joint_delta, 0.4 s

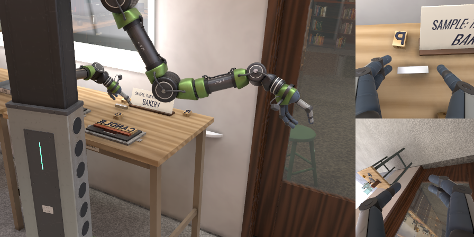R joints 86 23 87 -32 -45 -127, 92 -913 265, 4 -57 -82, 54 71 -46, 57, tips 0 -38 146, 12 37 146, -12 36 147. L joints -13 12 71 47 -63 52, 629 17 54, 59 -16 -79, -35 -93 -8, 95, tips 0 56 145, 12 -55 147, -12 -55 147. Torso joints 790. Base. Camera -1246 -790 795, 89 23 -39, 26 -97 3

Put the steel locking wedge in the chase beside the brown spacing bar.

R500500500500500500499t500500500i500500500m500500500 L501507450518533463494t500496500i500502500m500502500 B500500500
